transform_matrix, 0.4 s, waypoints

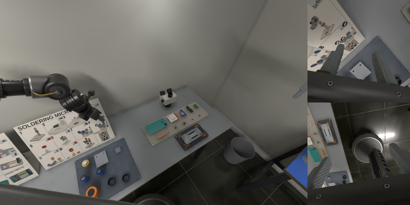R 389 -411 1371, 0 0 -100, -77 -64 0, 110. L 496 367 1036, 24 -10 -97, -33 -94 1, 54. Base. Head 7 48. Camera 129 9 1628, 66 8 -75, 12 -99 0
right matrix: 0.643 -0.766 -0.002 0.389 -0.766 -0.643 -0.002 -0.411 0.000 0.003 -1.000 1.371; gripper: 0.110
left matrix: 0.910 -0.335 0.243 0.496 -0.321 -0.942 -0.096 0.367 0.261 0.009 -0.965 1.036; gripper: 0.054
base: 0.000 0.000 0.000
head: 0.120 0.846

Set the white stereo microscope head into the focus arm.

right matrix: 0.643 -0.766 -0.002 0.389 -0.766 -0.643 -0.002 -0.411 0.001 0.003 -1.000 1.371
left matrix: 0.910 -0.335 0.244 0.495 -0.321 -0.942 -0.096 0.367 0.262 0.009 -0.965 1.036
base: 0.000 0.000 -0.245
